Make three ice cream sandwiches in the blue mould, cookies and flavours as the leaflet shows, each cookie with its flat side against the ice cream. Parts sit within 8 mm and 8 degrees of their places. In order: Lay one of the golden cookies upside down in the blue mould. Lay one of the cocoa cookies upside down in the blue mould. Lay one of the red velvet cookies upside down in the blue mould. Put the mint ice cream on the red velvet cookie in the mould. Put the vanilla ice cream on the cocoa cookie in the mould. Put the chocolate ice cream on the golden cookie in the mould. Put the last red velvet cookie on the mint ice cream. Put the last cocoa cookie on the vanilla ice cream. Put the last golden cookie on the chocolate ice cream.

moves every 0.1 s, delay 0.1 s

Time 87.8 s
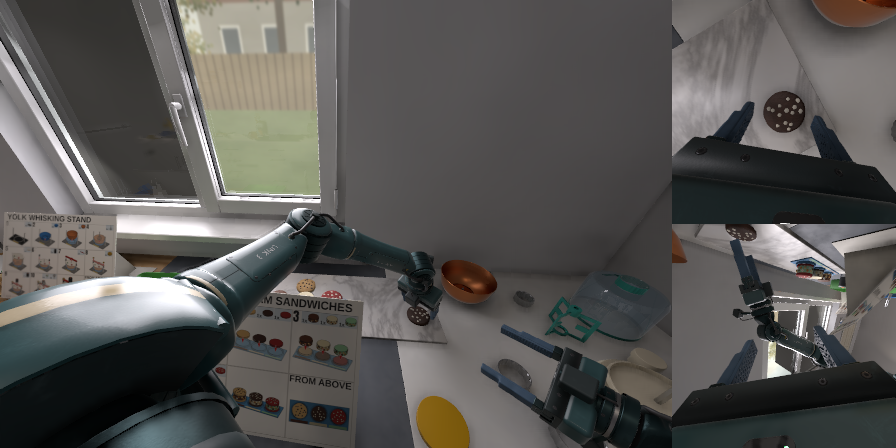C530 R573605312437516576430530436080e619575198 L565644367525594522566500425080e485559339 E539530

L502503500
hold
hold
L500500500500501500500
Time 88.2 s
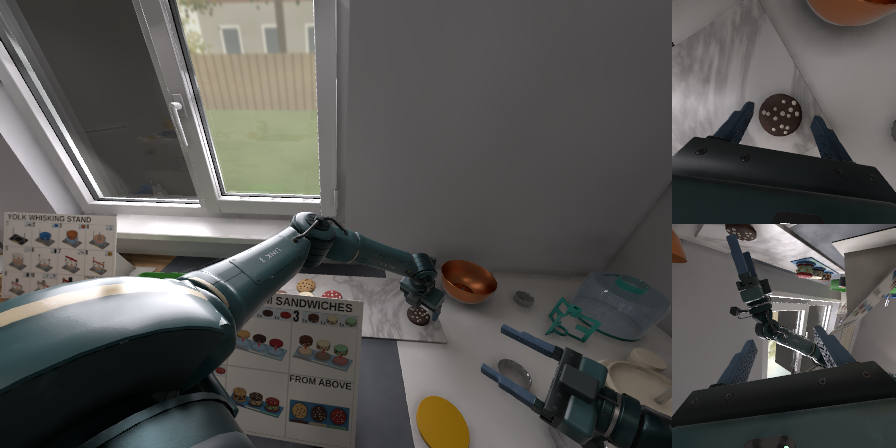C530 R573605312437516576430530436080e619575198 L566646366526594522565500424080e487560338 E539530

hold
hold
L499507501
L499512501
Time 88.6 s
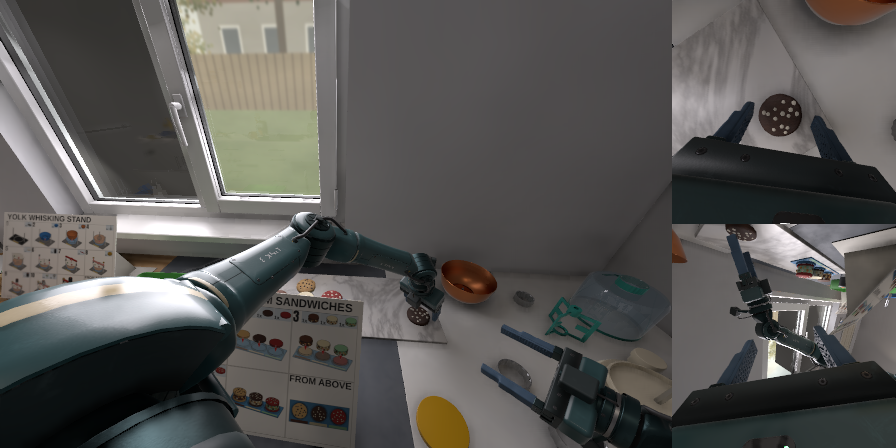C530 R573605312437516576430530436080e619575198 L566646367526594522565500424080e487560338 E539530

L500512501
L501507501
L500504500
hold
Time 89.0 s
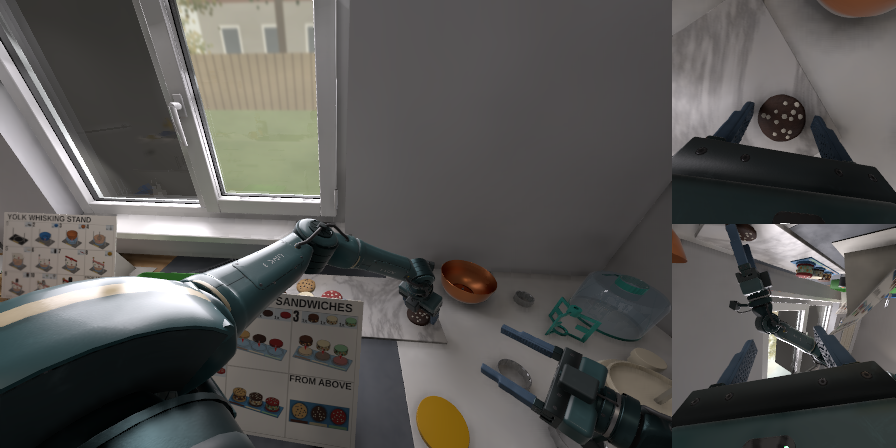C530 R573605312437516576430530436080e619575198 L566650367526594522565500424080e488563337 E539530

hold
hold
L500503500
L500506500500500500497
L500506500
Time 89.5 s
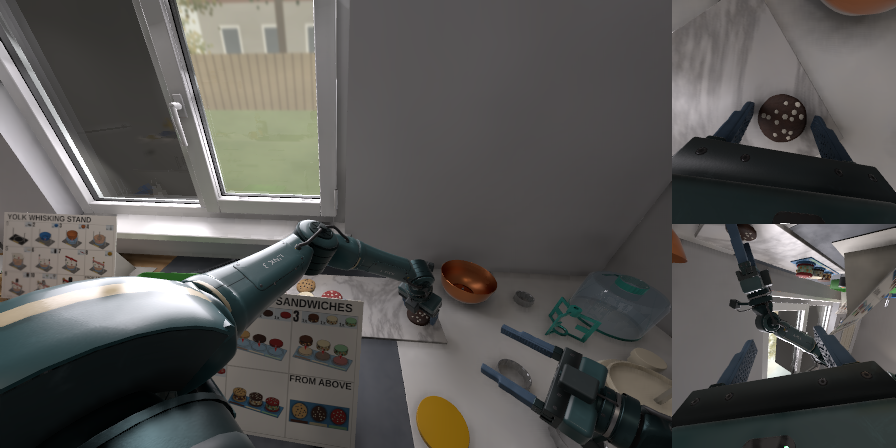C530 R573605312437516576430530436080e619575198 L566651367526594522565500424080e488564336 E539530

L500503500500500500497
hold
L500500500500500500497
hold
